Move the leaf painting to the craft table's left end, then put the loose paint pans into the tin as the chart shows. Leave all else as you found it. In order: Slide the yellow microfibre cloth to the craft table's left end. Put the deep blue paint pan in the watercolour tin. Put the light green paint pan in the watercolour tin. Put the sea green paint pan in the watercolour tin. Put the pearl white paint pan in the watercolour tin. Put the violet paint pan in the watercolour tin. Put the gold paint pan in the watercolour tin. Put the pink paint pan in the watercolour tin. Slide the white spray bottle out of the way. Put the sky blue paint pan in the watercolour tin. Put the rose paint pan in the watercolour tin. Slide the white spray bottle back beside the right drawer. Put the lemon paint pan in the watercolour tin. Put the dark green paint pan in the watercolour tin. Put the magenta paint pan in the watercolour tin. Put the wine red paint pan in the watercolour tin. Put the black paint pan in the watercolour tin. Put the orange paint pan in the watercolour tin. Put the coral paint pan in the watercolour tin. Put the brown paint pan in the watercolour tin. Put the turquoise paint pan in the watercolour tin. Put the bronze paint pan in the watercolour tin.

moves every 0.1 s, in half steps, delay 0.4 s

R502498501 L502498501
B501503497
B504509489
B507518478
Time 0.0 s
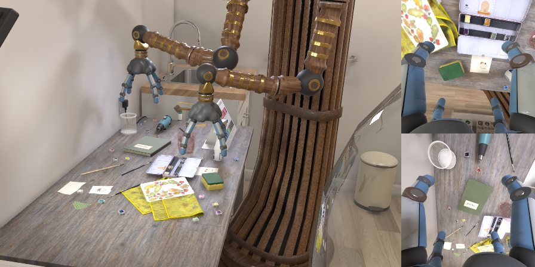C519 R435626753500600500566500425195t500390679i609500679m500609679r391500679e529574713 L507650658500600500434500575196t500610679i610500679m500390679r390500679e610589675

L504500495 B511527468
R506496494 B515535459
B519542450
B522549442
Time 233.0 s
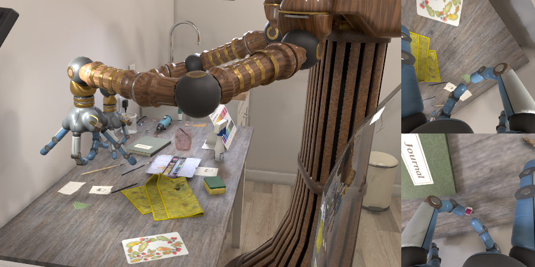C519 R402682723499600503404500474024t500478663i643500660m500522663r357500660e499589758 L416632562500600500479500402021t500520663i646500657m500480663r354500657e500560499

hold
Rt500505500i503500498m500495500r497500497
hold
Rt500505500m500495500
Rt500505500m500495500r497500497
Rt500505500m500495500
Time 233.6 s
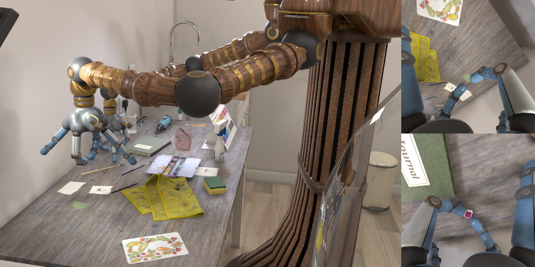C519 R402684723499600504404500474024t500478663i643500660m500522663r357500660e499591757 L416632562500600500479500402021t500520663i646500657m500480663r354500657e500560499

Rt500505500m500495500
Rm500497500
Rt500502498i498500502m500497497r497500497
Ri495500504r499500499
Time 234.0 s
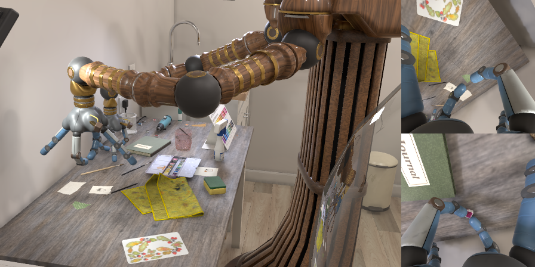C519 R402684723499600504404500474012t500484663i646500658m500516663r358500661e499591757 L416632562500600500479500402021t500520663i646500657m500480663r354500657e500560499

Ri493500505r499500499
Ri494500505r499500499
hold
hold
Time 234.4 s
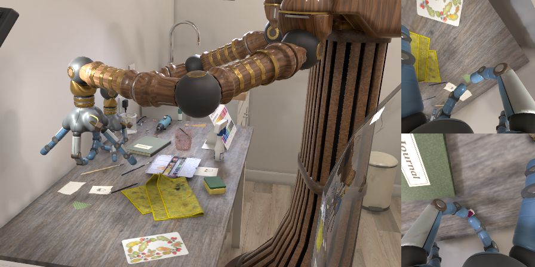C519 R402684723499600504404500474008t500487664i646500658m500515665r359500662e499590757 L416632562500600500479500402021t500520663i646500657m500480663r354500657e500560499

R503488501i498500502r498500498
R506474499500498500500e493484503
R524462494499492498500
R549458487499484498500i500500499
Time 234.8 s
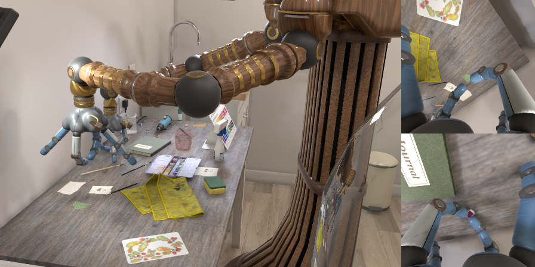C519 R402684723499600504404500474009t500486663i639500663m500515663r361500664e499591757 L416632562500600500479500402021t500520663i646500657m500480663r354500657e500560499

R581470480498470496500
R605486471499458494500i499500500e540504546
R616496466501450493500e538502542
R619498467500444491500e537500538
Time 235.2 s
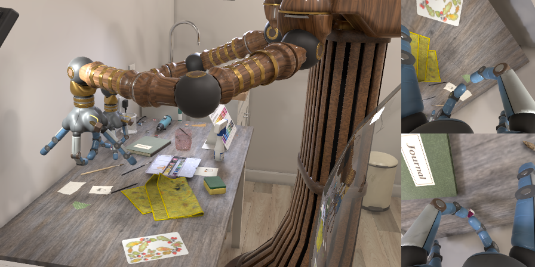C519 R404679722499600503404500471009t500486663i637500665m500515663r364500666e500588760 L416632562500600500479500402021t500520663i646500657m500480663r354500657e500560499

R621502466502440490500e532498532
R621502466502440490500e525492528
R622500464502442490500
R618498465505446491500
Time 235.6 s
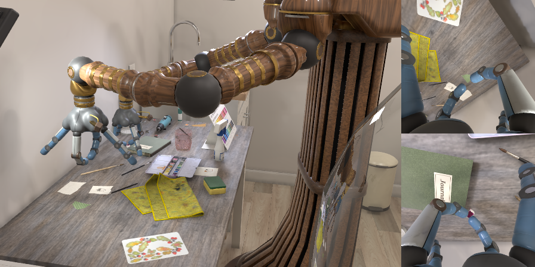C519 R425675716500600504417502444009t500486663i636500665m500515663r364500666e510589772 L416631562500600500479500402021t500520663i646500657m500480663r354500657e500560499

R613502468506452493500
R602506473504462494500e508494509
R580512478502474495500e504498505
R554516485500484496500
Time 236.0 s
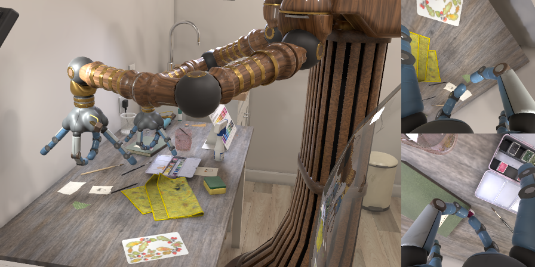C519 R448675709502600507445507417009t500486663i636500665m500515663r364500666e518587780 L416632562500600500479500402021t500520663i646500657m500480663r354500657e500560500

R529512492500492496500
R510504498
hold
hold
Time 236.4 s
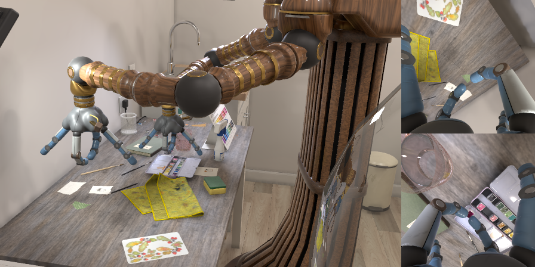C519 R472677702502599511477512403009t500486663i636500665m500515663r364500666e522586783 L416631562500600500479500402021t500520663i646500657m500480663r354500657e500560500

hold
hold
hold
R505502498518500496500
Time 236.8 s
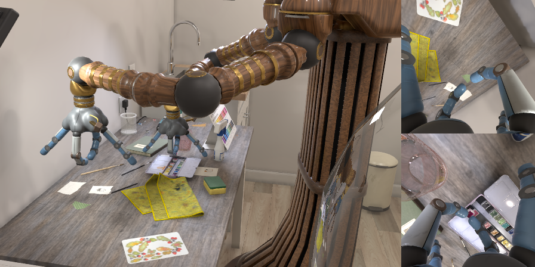C519 R476678701504599512481512403009t500486663i636500665m500515663r364500666e522587783 L416632562500600500479500402021t500520663i646500657m500480663r354500657e500560500

R508504494534502492500
R506506493525502493500
R503510497512500497500
R503508501
R503506501496500502500
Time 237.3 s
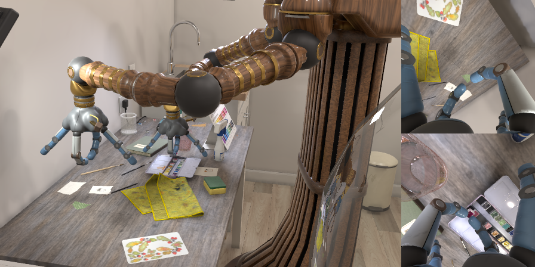C519 R476679701505598517481517403009t500486663i636500665m500515663r364500666e519587780 L416631563500600500479500402021t500520663i646500657m500480663r354500657e500560500

R503504503482500504500
R502502505470500507500
R499500507476500506500
R495500504
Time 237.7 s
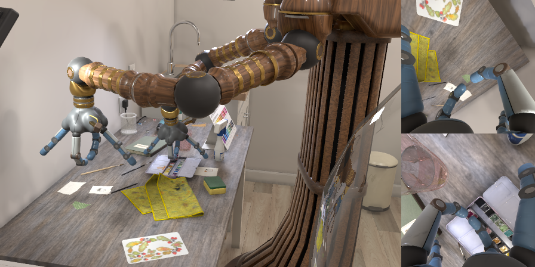C519 R477680701509595528481530406009t500486663i636500665m500515663r364500666e511587773 L416632562500600500479500402021t500520663i646500657m500480663r354500657e500560500

hold
R497500499
R500500500
R501502502
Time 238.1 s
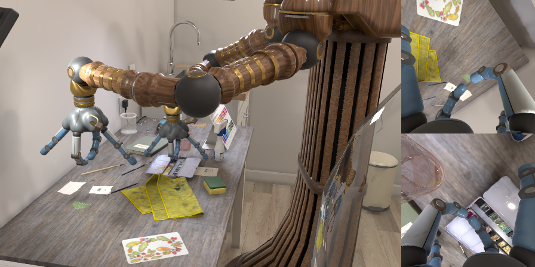C519 R477681701505599514480514403009t500486663i636500665m500515663r364500666e521589781 L416631562500600500479500402021t500520663i646500657m500480663r354500657e500560500

R503502503495500502500
R505500502491500504500
R505500502493500505500
hold
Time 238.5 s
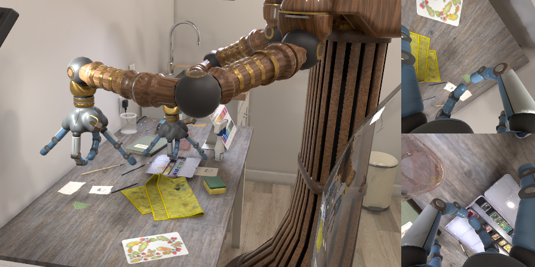C519 R476682701505599513480514403009t500486663i636500665m500515663r364500666e521589781 L416632562500600500479500402021t500520663i646500657m500480663r354500657e500560500

R504498498501500502500
Rt500502498m500498499
hold
hold
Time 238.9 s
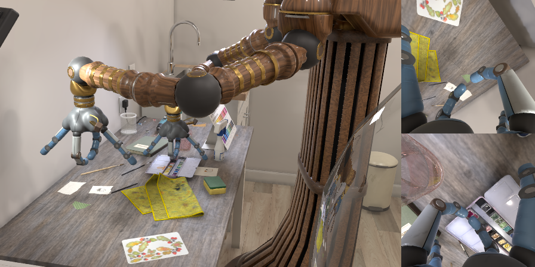C519 R476682701503600509480509402009t500486664i636500665m500515663r364500666e525589784 L416631562500600500479500402021t500520663i646500657m500480663r354500657e500560500

Rt500501499m500499499r498500498
Rt500500501m500500499r499500500
Rt500499501m500501500
Rt500498500m500502500r498500499
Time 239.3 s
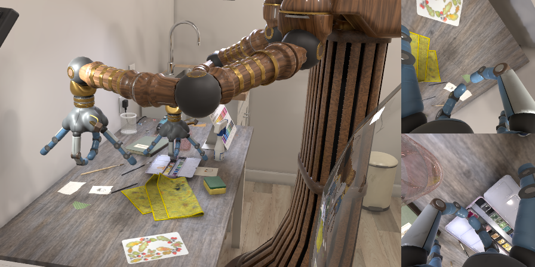C519 R476682701502600509480509403009t500486663i636500665m500515664r364500666e525589784 L416632562500600500479500402021t500520663i646500657m500480663r354500657e500560500

Rt500494500i503500498m500505500r496500497
Ri506500496r494500495
Rt500496500i507500494r494500494
Ri506500495r495500495
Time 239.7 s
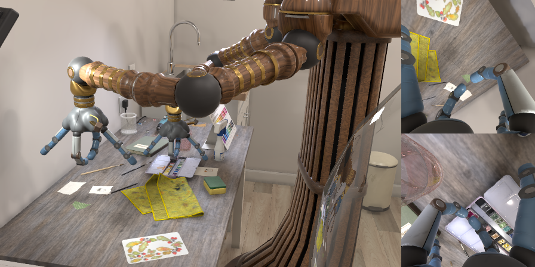C519 R477682701502600509480509403009t500486664i636500665m500515663r365500667e525589784 L416632562500600500479500402021t500520663i646500657m500480663r354500657e500560500

R501492502t500499499r495500496
R503480501i503500498r491500492
R503462501r492500493
R502440499500504500500r496500496e488470507
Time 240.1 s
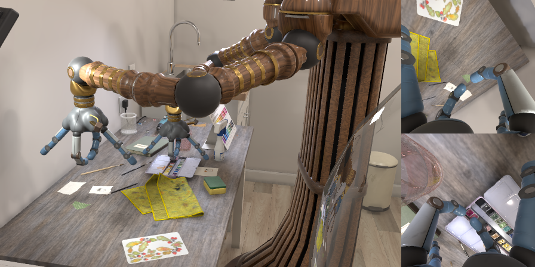C519 R477682701502600509480509403020t500480664i641500661m500520663r361500663e525589784 L416632562500600500479500402021t500520663i646500657m500480663r354500657e500560500

R493424510497514499500r498500498
R479416527496530500500
R460434553495546498500r496500497
R437468580493556499500
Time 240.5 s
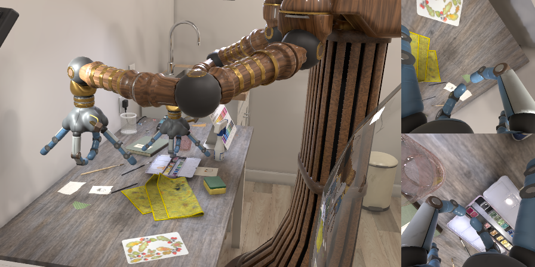C519 R477678701502600509480509403021t500479663i646500657m500520663r356500659e525588784 L416632562500600500479500402021t500520663i646500657m500480663r354500657e500560500

R423492597492562501500r498500498
R420500601493562503500e532508514
R428500604495554502500e525504511
R438500608495542504500e523500512
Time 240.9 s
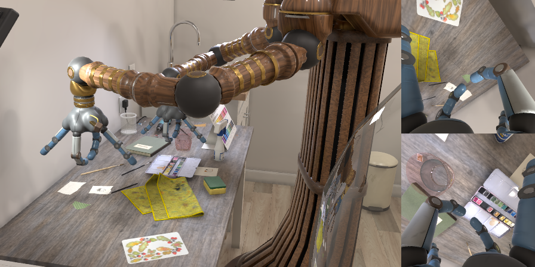C519 R472661707503600506459507409021t500479663i646500658m500520663r356500659e527582789 L416632562500600500479500402021t500520663i646500657m500480663r354500657e500560500

R459500614498528505500e530496518
R484498623e539486524
R502498628
R506498628
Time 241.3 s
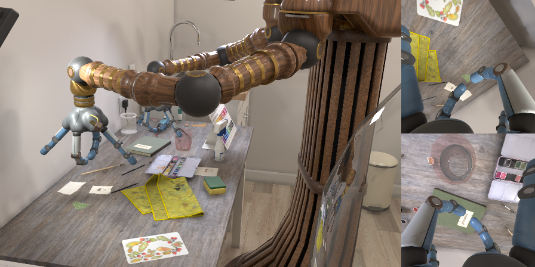C519 R455661729504600498424502436021t500479663i646500658m500520663r353500657e535583793 L416631563500600500479500402021t500520663i646500657m500480663r354500657e500560500

R504508618e528492514
R501526602e517496508
R502544569
R502558530
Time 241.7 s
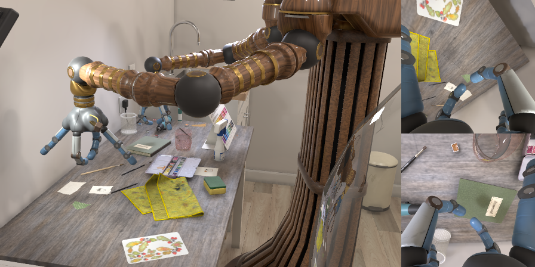C519 R450661755502600496416500445021t500479663i646500658m500520663r354500657e545581798 L416631563500600500479500402021t500520663i646500657m500480663r354500657e500560500

R502550505
R503524497
hold
hold
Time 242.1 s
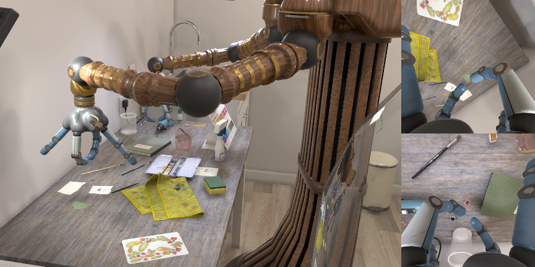C519 R450666777502600496416499445021t500479663i646500658m500520663r354500657e551581800 L416632563500600500479500402021t500520663i646500657m500480663r354500657e500560500

hold
hold
hold
hold
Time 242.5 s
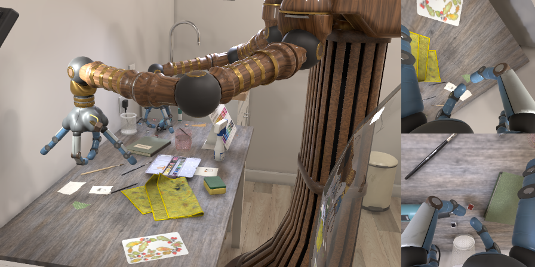C519 R450673778502600497416500445021t500479663i646500658m500520663r354500657e551584799 L416631563500600500479500402021t500520663i646500657m500480663r354500657e500560500

hold
hold
R501498497
R500498496
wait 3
R499518492506486504500
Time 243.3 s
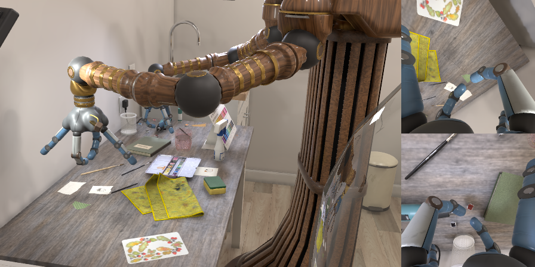C519 R450673778502600497416500445021t500479663i646500658m500520663r354500657e551584799 L416631563500600500479500402021t500520663i646500657m500480663r354500657e500560500

R494534485510472509500
R494526487510480507500
R499506494503494503500
Re493494499
hold
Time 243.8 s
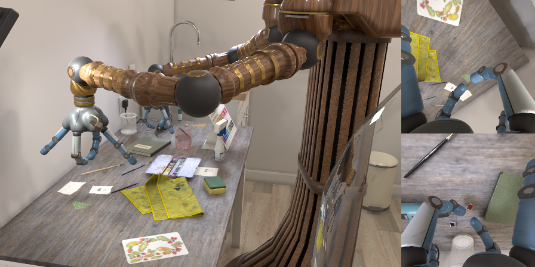C519 R450675777501600499419500442021t500479663i646500658m500520663r354500657e550585798 L416631563500600500479500402021t500520663i646500657m500480663r354500657e500560500

R502498499
R502502499
R502512499
R502522499
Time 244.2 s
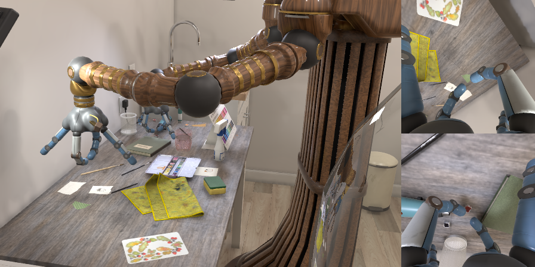C519 R449678776498600502424500435021t500479663i646500658m500520663r354500657e550585798 L416631563500600500479500402021t500520663i646500657m500480663r354500657e500560500

R502524499
R502518499
R502508499
hold
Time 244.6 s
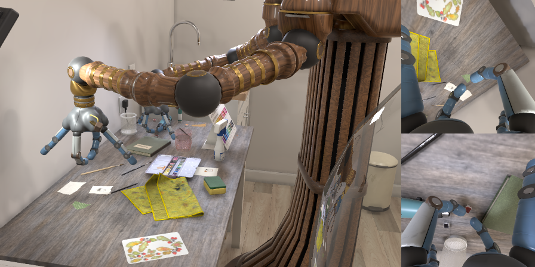C519 R449680776498600502424500435021t500479663i646500658m500520663r354500657e550586798 L416631563500600500479500402021t500520663i646500657m500480663r354500657e500560500

hold
Rt500503500m501497500
Rt500505500m501495500
hold
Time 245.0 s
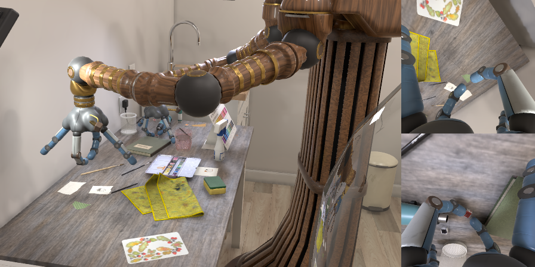C519 R449684776498600502424500435020t500479663i646500658m500520663r354500657e550588797 L416631563500600500479500402021t500520663i646500657m500480663r354500657e500560500

Rt500505500m500495500
Rt500505500m500495500
Rt500505500m500495500
Rt500501499m500497498r502500502
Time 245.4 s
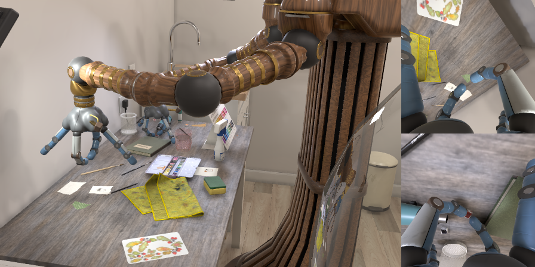C519 R449684776498600502424500435016t500482663i646500658m500518663r354500657e550588797 L416631563500600500479500402021t500520663i646500657m500480663r354500657e500560500

Rt500501498i497500502r505500504
Ri496500503r505500504
Ri496500503r504500504
Ri495500504r504500503
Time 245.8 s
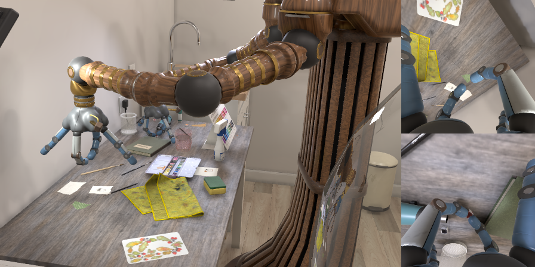C519 R449684776498600502424500435008t500486664i646500658m500514665r354500657e550588797 L416631563500600500479500402021t500520663i646500657m500480663r354500657e500560500

hold
hold
R502486499i498500502r502500501
R502472499
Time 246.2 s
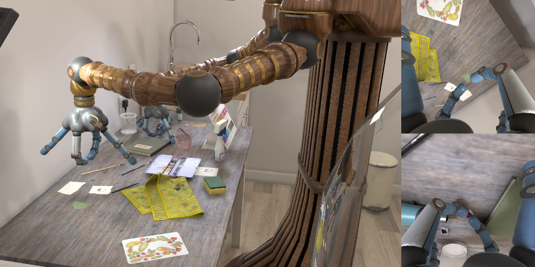C519 R449684776498600502424500435009t500485663i642500661m500514664r359500662e550588797 L416632563500600500479500402021t500520663i646500657m500480663r354500657e500560500

R502448499
R502426495e493464514
R506404484500498500500e495452518
R512392468501496497500e494452516
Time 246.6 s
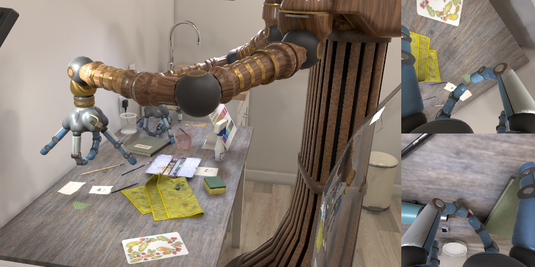C519 R449682776498600502424500435009t500485663i638500664m500514664r363500665e550588797 L416632563500600500479500402021t500520663i646500657m500480663r354500657e500560500

R524410435501488497500e487458510
R533440402500480496500
R538468383501474493500
R540488377501470493500
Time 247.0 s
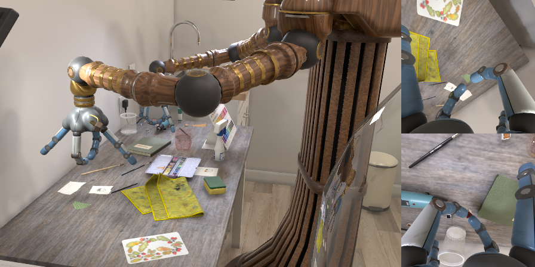C519 R449668775497600503425500434009t500485663i637500665m500514664r364500665e551580800 L416631563500600500479500402021t500520663i646500657m500480663r354500657e500560500

R542496377501468493500e447500480
R542498377503468492500e436498474
R542500377503466492500e428502466
R543500374503466492500e425510459
